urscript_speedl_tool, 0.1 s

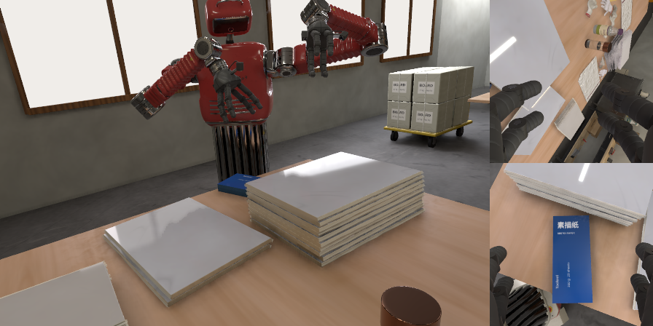R -23 179 1075, 41 87 -29, -58 0 -81, 126, tips 18 -74 147, 18 74 147, -18 74 147, -18 -74 147. L 213 43 976, -10 63 -77, 4 -77 -64, 60, tips 18 38 146, 18 -38 147, -18 -38 147, -18 38 147. Camera 455, -3 31 95, 100 9 0

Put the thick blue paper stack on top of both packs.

speedl(in_tool([-0.057, -0.003, 0.100, 0.00, 0.00, 0.00]), a=5) # right
rq_move(0) # right
set_thumb([0.000, 0.000, 0.000]) # right
set_index([0.000, 0.000, 0.000]) # right
set_middle([0.000, 0.000, 0.000]) # right
set_ring([0.000, 0.000, 0.000]) # right
speedl(in_tool([0.016, -0.091, 0.069, 0.00, 0.00, 0.00]), a=5) # left
rq_move(134) # left
set_thumb([0.000, 0.000, 0.000]) # left
set_index([0.000, 0.000, 0.000]) # left
set_middle([0.000, 0.000, 0.000]) # left
set_ring([0.000, 0.000, 0.000]) # left
